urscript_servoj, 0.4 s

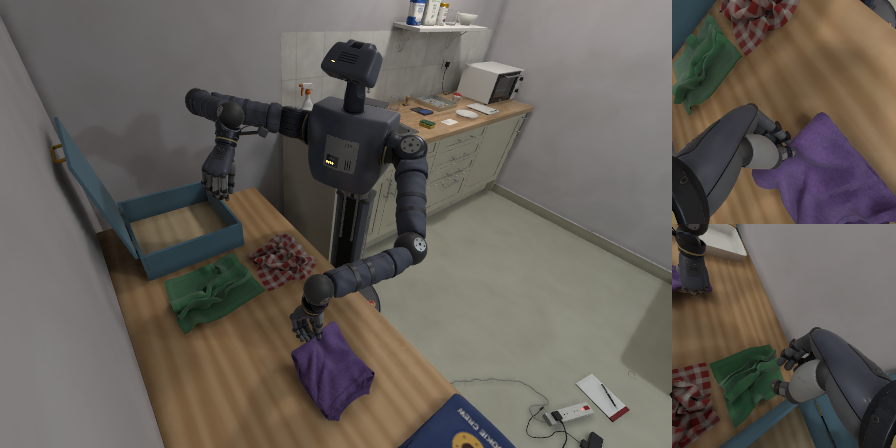R joints 107 63 -87 127 79 -76 52, 470 -199 1153, 0 0 -100, 97 26 0, 21, tips 15 29 125, 21 64 126, 4 64 125, -13 65 122, -28 67 110. L joints 59 23 -57 65 68 -93 -83, 594 183 881, 18 38 -91, 40 82 42, 0, tips 17 -40 125, 22 -54 127, 3 -50 127, -12 -47 122, -28 -49 109. Torso joints 740. Base. Camera 1058 396 1690, -73 -30 -62, -44 89 9
servoj([1.8647, 1.1011, -1.5155, 2.2151, 1.3754, -1.3266, 0.9008]) # right
rq_move(200) # right
set_thumb([0.015, 0.029, 0.125]) # right
set_index([0.021, 0.064, 0.126]) # right
set_middle([0.004, 0.064, 0.125]) # right
set_ring([-0.013, 0.065, 0.122]) # right
set_little([-0.028, 0.067, 0.110]) # right
servoj([1.0322, 0.4040, -0.9928, 1.1336, 1.1942, -1.6185, -1.4502]) # left
rq_move(255) # left
set_thumb([0.017, -0.040, 0.125]) # left
set_index([0.022, -0.054, 0.127]) # left
set_middle([0.003, -0.050, 0.127]) # left
set_ring([-0.012, -0.047, 0.122]) # left
set_little([-0.028, -0.049, 0.109]) # left
set_torso([0.740])
set_base([0.000, 0.000, 0.0000])

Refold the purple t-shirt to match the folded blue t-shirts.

set_thumb([0.015, 0.028, 0.124]) # right
set_index([0.021, 0.065, 0.126]) # right
set_little([-0.028, 0.067, 0.109]) # right
servoj([1.0448, 0.4081, -0.9674, 1.1188, 1.2331, -1.6426, -1.4694]) # left
set_thumb([0.022, -0.086, 0.097]) # left
set_index([0.018, -0.027, 0.113]) # left
set_middle([0.006, -0.035, 0.118]) # left
set_little([-0.027, -0.049, 0.109]) # left
set_base([0.000, 0.000, 0.0003])
